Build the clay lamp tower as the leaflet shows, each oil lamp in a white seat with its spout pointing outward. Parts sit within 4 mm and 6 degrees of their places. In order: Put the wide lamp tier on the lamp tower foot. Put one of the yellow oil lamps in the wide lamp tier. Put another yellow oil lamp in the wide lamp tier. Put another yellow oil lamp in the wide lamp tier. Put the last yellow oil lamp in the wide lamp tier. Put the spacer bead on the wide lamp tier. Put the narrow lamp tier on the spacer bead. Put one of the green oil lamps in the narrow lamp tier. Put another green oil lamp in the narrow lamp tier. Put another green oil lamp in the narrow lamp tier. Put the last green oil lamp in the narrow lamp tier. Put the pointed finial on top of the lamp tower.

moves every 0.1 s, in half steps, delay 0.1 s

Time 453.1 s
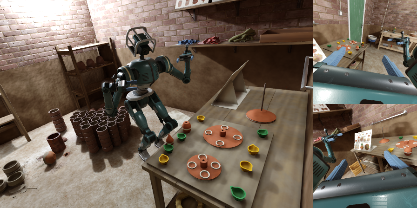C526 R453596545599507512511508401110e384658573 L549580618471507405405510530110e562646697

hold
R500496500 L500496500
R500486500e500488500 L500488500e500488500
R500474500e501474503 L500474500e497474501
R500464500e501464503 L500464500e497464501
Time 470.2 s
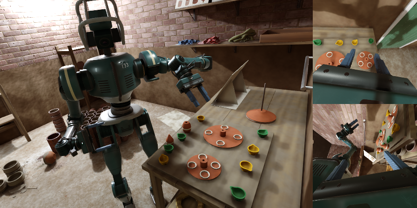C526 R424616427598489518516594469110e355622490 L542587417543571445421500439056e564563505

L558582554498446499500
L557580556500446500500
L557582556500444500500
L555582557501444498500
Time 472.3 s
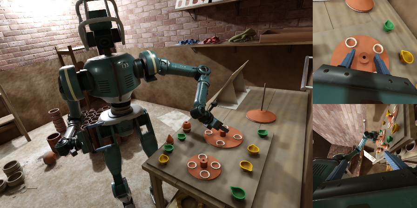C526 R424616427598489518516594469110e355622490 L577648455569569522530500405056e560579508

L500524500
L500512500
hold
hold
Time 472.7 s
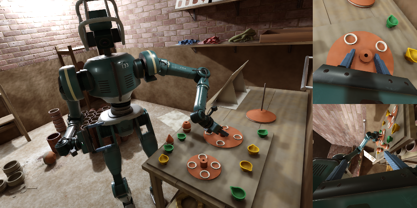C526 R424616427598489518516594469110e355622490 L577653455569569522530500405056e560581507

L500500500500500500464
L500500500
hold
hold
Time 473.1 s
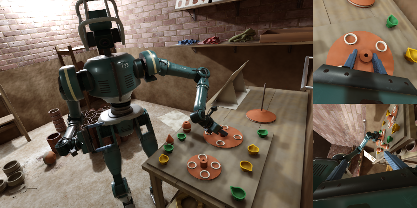C526 R424616427598489518516594469110e355622490 L577653455569569522530500405039e560581507

hold
hold
L499492502
L499474502
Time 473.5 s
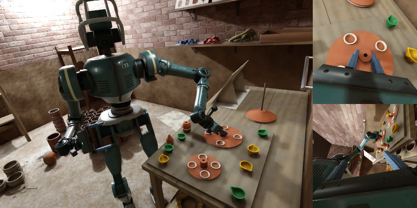C526 R424616427598489518516594469110e355622490 L577653455569569522530501405034e560581507

L500454500
L500442500
L498444499
L500456500
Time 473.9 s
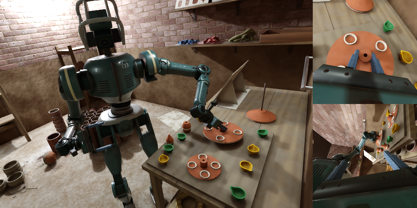C526 R424616427598489518516594469110e355622490 L577644455569569522530500405034e561578509

L500472500
hold
hold
hold
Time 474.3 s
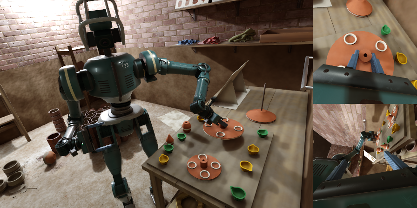C526 R424616427598490518516594469110e355622490 L577639455569569522530500405034e561575510

L498472499
L500446500501502498500
L507420504
L514402510
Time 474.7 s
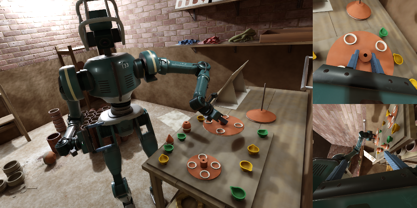C526 R424616427598489518516594469110e355622490 L577632455569569521529500404034e562573511

L526392518
L537392525501502498500
L551400533501504498500
L562410538499504498500
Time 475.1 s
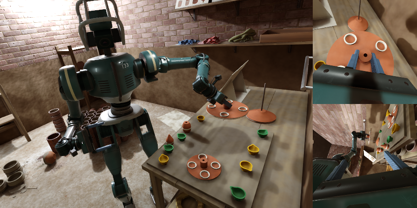C526 R424616427598489518516594469110e355622490 L584609459569569521528501404034e562562519

L572422545499504498500
L581432550501506498500
L589446552501506498500e474464555
L591456555501506498500e474474547
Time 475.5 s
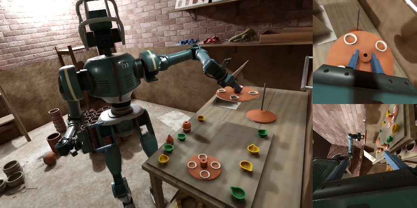C526 R424616427598489518516594469110e355622490 L602594470570569517524500403034e558550533

L594466556501506496500e477476539
L594474558501506496500e480478528
L596478558501506498500
L596480556499506498500
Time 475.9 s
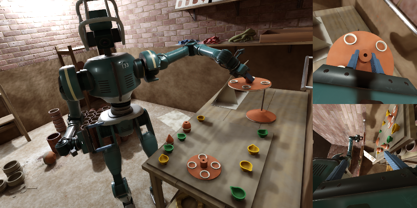C526 R424616427598490518516594469110e355622490 L623588482572568514519500402034e552544542

L596486556499506498500
L596494556501506498500
L587506552501504498500
L571518543501504498500
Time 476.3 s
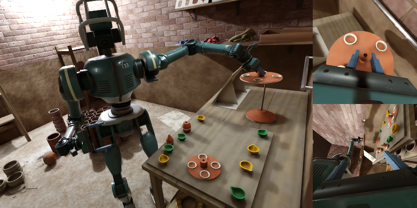C526 R424616427598490518516594469110e355622490 L645586495573568510514500401034e552543543

L545526525
L520526512
L506516502
hold
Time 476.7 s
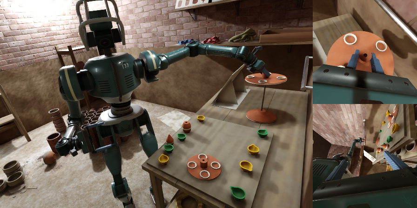C526 R424616427598490518516594469110e355622490 L654592501573568509513500401034e554545540

hold
L496496499
hold
L501500498502502501500
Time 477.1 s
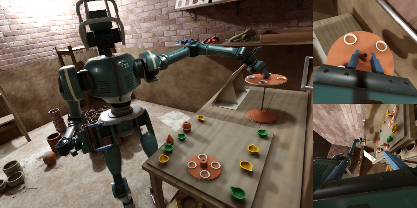C526 R424616427598490518516594469110e355622490 L654592500573568509513500401034e554546540

L502504494
L502506492502502501500
L502504494502502501500
L501504496502502501500
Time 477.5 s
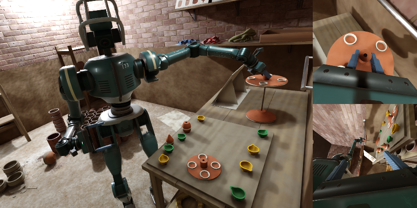C526 R424616427598490518516594469110e355622490 L655594499572568509511502401034e555547539

L499506498
L498506499
L498506501500500500500
L498506501
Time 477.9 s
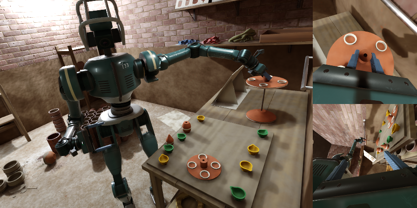C526 R424616427598490518516594469110e355622490 L655596499572569509511502401034e555547538

L498506499
L499504498
L498504499
L498506499
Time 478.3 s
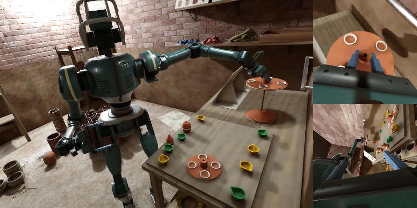C526 R424616427598490518516594469110e355622490 L655599499572569509510502401034e555548538

L498504499
hold
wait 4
L498492499
hold
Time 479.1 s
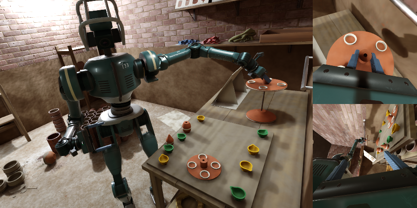C526 R424616427598490518516594469110e355622490 L655600499572569509511502401034e556548537

hold
hold
L498520499
L498546499
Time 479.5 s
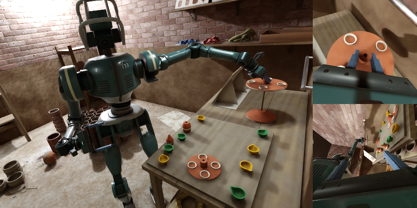C526 R424616427598490518516594469110e355622490 L655600499572569509511502401034e556548537

L499562498
L499564498
L499568498
L499570498
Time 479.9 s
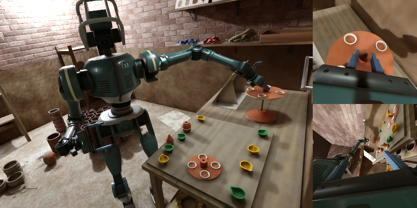C526 R424616427598490518516594469110e355622490 L655615499572569509510502401034e557550535

L499568498
L499568498
L499568496
L499566496
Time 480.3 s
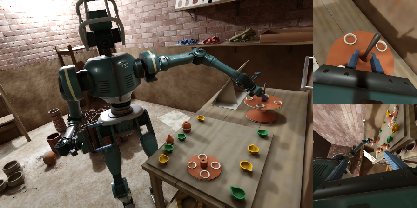C526 R424616427598490518516594469110e355622490 L655631499572569509510502401034e559555530

L499550496
L499536496
L499522496
L499514496
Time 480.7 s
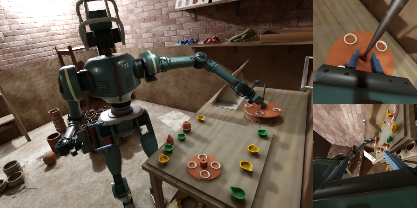C526 R424616427598490518516594469110e355622490 L655643500572569509510503401034e561562525

hold
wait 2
L500498500
hold
hold
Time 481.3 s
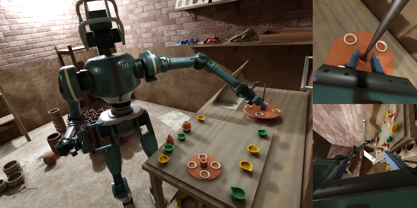C526 R424616427598489518516594469110e355622490 L655644500572569509510502401034e561563524

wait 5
L500500500500500500514
hold
hold
hold
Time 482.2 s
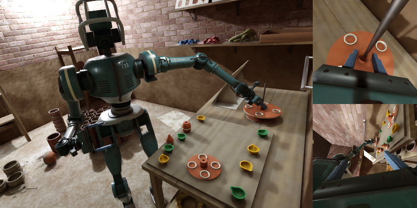C526 R424616427598489518516594469110e355622490 L655644500572569509510502401047e561563524

L498496499
L496476499
L488456497
L462454495
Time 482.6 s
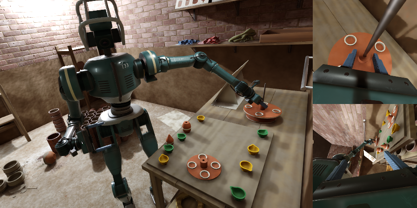C526 R424616427598489518516594469110e355622490 L654640499572569509510503401048e561561525

L435462488500498500531
L422478461499498502500
L418492431498500506500
L424504410499500510500
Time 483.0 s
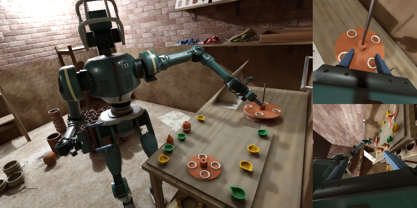C526 R424616427598489518516594469110e355622490 L640633493571570509511502401065e558552532

L431512399499498510500
L435516392497498510500
L437516391497498510500
L437516391499498510500
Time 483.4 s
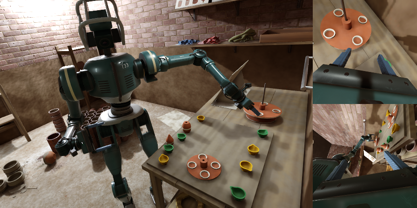C526 R424616427598489518516594469110e355622490 L625636471566574509512501401079e560557527

L439516391499500510500
L441518394497500510500
L441518392497498510500e502546418
L441516392497498510500e498540412
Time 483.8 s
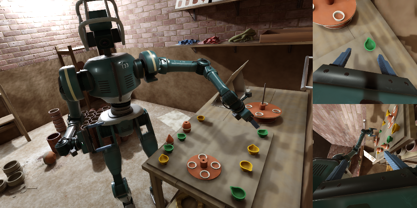C526 R424616427598489518516594469110e355622490 L611640446560579509513501401079e562569513

L440516389497498510500e491540406
L441518392497498510500e483540404
L441518392497500510500e478532402
L442516390497500510500
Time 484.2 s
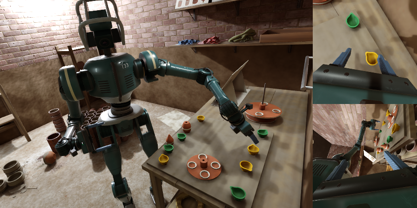C526 R424616427598489518516594469110e355622490 L598643422554584508514500401079e560578492

L443516392497498510500
L447516400498498508500
L454514414498500508500
L464510436498500506500
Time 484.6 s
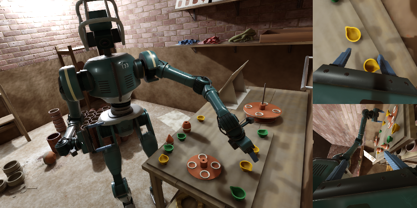C526 R424616427598489518516594469110e355622490 L585647399548587508515500401079e552583470

L477506458499500504500
L489504480
hold
L502500501
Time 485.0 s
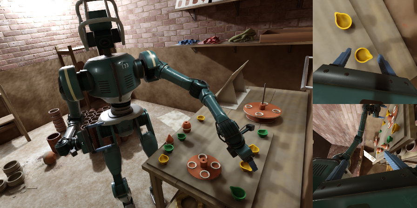C526 R424616427598489518516594469110e355622490 L581648391546589507516500401079e545584460

hold
L502502501
L504516501498502499500
L506528502498504499500
L504528501500504500500
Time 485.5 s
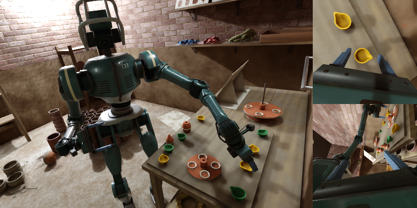C526 R424616427598489518516594469110e355622490 L582650391546588506515499401079e545584460

L500524500
L498520499
L500516500
hold
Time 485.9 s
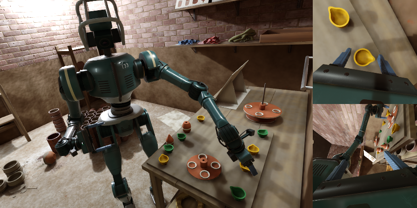C526 R424616427598489518516594469110e355622490 L582655391546588506513499401079e544586459

hold
L500500500500500500474
hold
hold
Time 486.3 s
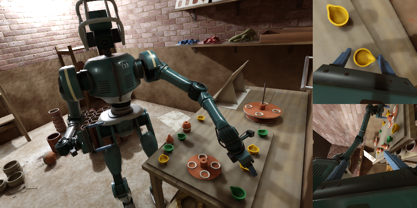C526 R424616427598489518516594469110e355622490 L582656391546588506513499401079e543587459

hold
hold
hold
hold
L500488500500500500493
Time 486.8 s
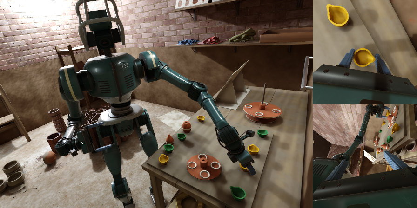C526 R424616427598489518516594469110e355622490 L582656391546588506513499401059e543587459

L500472500
L500456500
L499448502
L499452502
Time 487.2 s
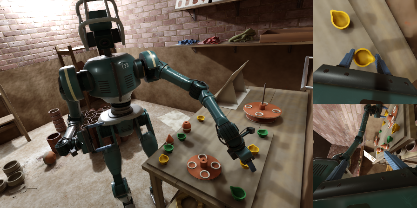C526 R424616427598489518516594469110e355622490 L582651391546588505513499401059e545585460

L500464500
L502478501
hold
hold
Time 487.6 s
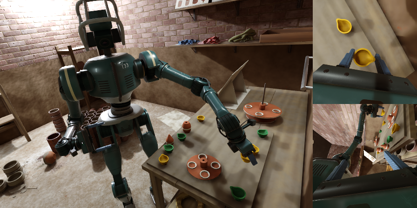C526 R424616427598489518516594469110e355622490 L582642391546588506513499401059e548582462

hold
L499500498
L501500502
L512496522501506498500
L527496545501512498500
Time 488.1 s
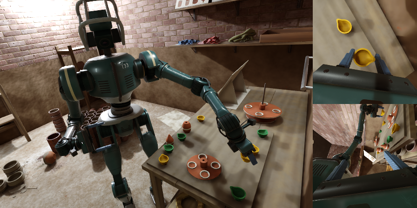C526 R424616427598489518516594469110e355622490 L582642391546588506513499401059e548581462

L541494570500516500500
L548492586499520502500
L554490594500524500500
L557490599500524500500
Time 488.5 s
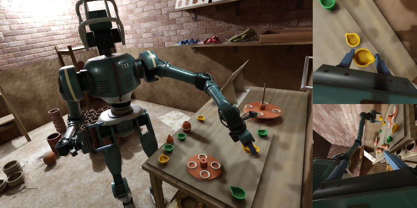C526 R424616427598489518516594469110e355622490 L590641406547588500501499400059e557580480

L557490599500524500500
L557490599500524500500
L555492599500524500500
L555492601502524501500
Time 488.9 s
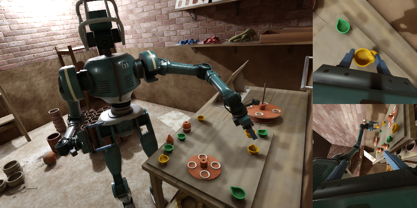C526 R424616427598489518516594469110e355622490 L603639428546588491482499402059e563572504

L555492601502524501500
L555490599500524500500
L557490599501524498500
L557492599501526498500
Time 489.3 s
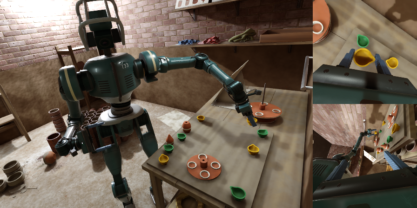C526 R424616427598489518516594469110e355622490 L615637450543589483464500407059e561561523

L555492601500526500500
L553492598500524500500
L550492589500522500500
L543492577500520500500
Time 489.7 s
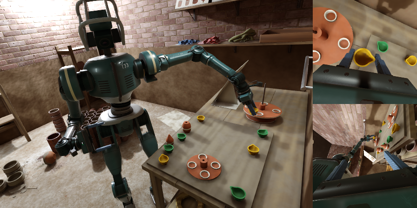C526 R424616427598489518516594469110e355622490 L628635473540588475447500415059e558551533

L530494556501514498500
L519496536501510498500
L508498517
hold
